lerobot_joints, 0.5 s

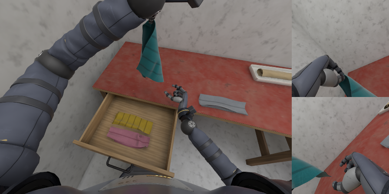R joints -6 25 -28 109 -65 -26 172, 536 -136 922, 72 69 -4, 69 -72 3, 32, tips 15 14 125, 15 79 125, 7 44 74, -10 40 66, -21 39 60. L joints 83 10 -58 105 19 -105 61, 587 -17 1250, 52 0 -85, -85 1 -52, 0, tips 16 -43 124, 17 -53 125, 6 -45 63, -10 -43 56, -22 -42 51. Torso joints 724. Base. Head 0 54. Camera 123 -1 1426, 58 0 -81, 0 -100 0
{"right_j1.pos": -5.5, "right_j2.pos": 25.3, "right_j3.pos": -27.9, "right_j4.pos": 109.2, "right_j5.pos": -65.5, "right_j6.pos": -26.0, "right_j7.pos": 171.9, "right_grip.pos": 34, "right_thumb_x.pos": 15.0, "right_thumb_y.pos": 14.2, "right_thumb_z.pos": 124.6, "right_index_x.pos": 15.3, "right_index_y.pos": 79.4, "right_index_z.pos": 125.5, "right_middle_x.pos": 6.5, "right_middle_y.pos": 43.9, "right_middle_z.pos": 74.5, "right_ring_x.pos": -9.9, "right_ring_y.pos": 40.1, "right_ring_z.pos": 66.2, "right_little_x.pos": -21.2, "right_little_y.pos": 39.0, "right_little_z.pos": 59.9, "left_j1.pos": 83.5, "left_j2.pos": 9.6, "left_j3.pos": -57.5, "left_j4.pos": 105.4, "left_j5.pos": 18.8, "left_j6.pos": -104.5, "left_j7.pos": 60.6, "left_grip.pos": 0, "left_thumb_x.pos": 15.5, "left_thumb_y.pos": -42.6, "left_thumb_z.pos": 124.2, "left_index_x.pos": 16.8, "left_index_y.pos": -52.7, "left_index_z.pos": 125.2, "left_middle_x.pos": 6.4, "left_middle_y.pos": -45.1, "left_middle_z.pos": 62.7, "left_ring_x.pos": -9.9, "left_ring_y.pos": -42.7, "left_ring_z.pos": 56.1, "left_little_x.pos": -21.9, "left_little_y.pos": -41.8, "left_little_z.pos": 50.7, "t1.pos": 723.5, "forward.pos": 0.0, "left.pos": 0.0, "turn_left.pos": 0.0, "pan.pos": 0.0, "tilt.pos": 54.3}

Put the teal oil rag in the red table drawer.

{"right_j1.pos": -9.4, "right_j2.pos": 10.4, "right_j3.pos": -16.0, "right_j4.pos": 105.8, "right_j5.pos": -73.5, "right_j6.pos": -14.8, "right_j7.pos": 171.5, "right_grip.pos": 34, "right_thumb_x.pos": 15.1, "right_thumb_y.pos": 14.0, "right_thumb_z.pos": 124.6, "right_index_x.pos": 15.3, "right_index_y.pos": 79.6, "right_index_z.pos": 125.5, "right_middle_x.pos": 6.1, "right_middle_y.pos": 43.8, "right_middle_z.pos": 73.7, "right_ring_x.pos": -9.9, "right_ring_y.pos": 40.2, "right_ring_z.pos": 66.6, "right_little_x.pos": -20.5, "right_little_y.pos": 39.1, "right_little_z.pos": 59.9, "left_j1.pos": 87.6, "left_j2.pos": 8.4, "left_j3.pos": -60.8, "left_j4.pos": 103.8, "left_j5.pos": 20.4, "left_j6.pos": -105.8, "left_j7.pos": 65.0, "left_grip.pos": 0, "left_thumb_x.pos": 17.8, "left_thumb_y.pos": -68.0, "left_thumb_z.pos": 112.0, "left_index_x.pos": 20.8, "left_index_y.pos": -27.4, "left_index_z.pos": 112.3, "left_middle_x.pos": 6.4, "left_middle_y.pos": -45.2, "left_middle_z.pos": 62.6, "left_ring_x.pos": -10.0, "left_ring_y.pos": -42.9, "left_ring_z.pos": 55.9, "left_little_x.pos": -21.5, "left_little_y.pos": -41.9, "left_little_z.pos": 50.7, "t1.pos": 722.7, "forward.pos": 0.0, "left.pos": 0.0, "turn_left.pos": 0.0, "pan.pos": -0.1, "tilt.pos": 54.3}
